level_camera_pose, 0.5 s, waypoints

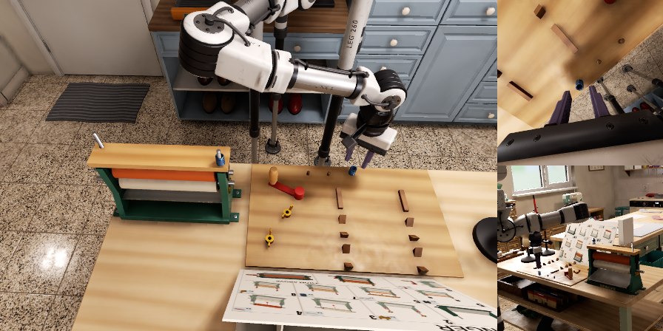R 264 639 491, 0 100 0, -83 0 56, 34. Base. Camera 707, -2 80 60, 100 2 0
R566660373500600500417500556034 B500500500

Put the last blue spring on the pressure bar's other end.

R566670373500600499417500556035
